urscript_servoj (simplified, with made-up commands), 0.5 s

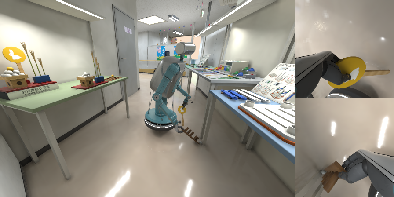R joints -5 10 -5 76 -133 23 -73, 342 -220 248, 70 58 -41, -26 -33 -91, 8, tips 16 38 124, 21 61 125, 3 60 125. L joints 8 22 -4 70 33 -75 89, 250 314 241, -23 -72 -65, 35 -69 64, 3, tips 15 -36 124, 20 -54 125, 4 -54 126. Torso joints 18. Base. Camera 422 -1295 1036, -41 84 -37, 90 43 -1
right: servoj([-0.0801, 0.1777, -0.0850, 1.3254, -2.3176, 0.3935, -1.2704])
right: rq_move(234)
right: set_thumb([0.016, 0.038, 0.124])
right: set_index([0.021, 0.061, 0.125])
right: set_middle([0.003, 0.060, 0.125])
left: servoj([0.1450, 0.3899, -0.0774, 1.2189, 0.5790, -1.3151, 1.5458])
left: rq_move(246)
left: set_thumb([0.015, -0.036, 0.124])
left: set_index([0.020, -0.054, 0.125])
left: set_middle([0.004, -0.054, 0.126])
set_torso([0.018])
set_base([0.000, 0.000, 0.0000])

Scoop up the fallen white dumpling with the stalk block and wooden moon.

right: servoj([-0.0722, 0.1746, -0.0894, 1.3212, -2.3081, 0.3904, -1.2780])
right: rq_move(255)
right: set_thumb([0.017, 0.067, 0.110])
right: set_index([0.020, 0.045, 0.119])
right: set_middle([0.004, 0.047, 0.119])
left: servoj([0.1457, 0.3895, -0.0776, 1.2163, 0.5795, -1.3142, 1.5445])
left: rq_move(255)
left: set_thumb([0.017, -0.059, 0.115])
left: set_index([0.020, -0.038, 0.118])
left: set_middle([0.004, -0.046, 0.122])
set_base([0.000, 0.000, 0.0001])
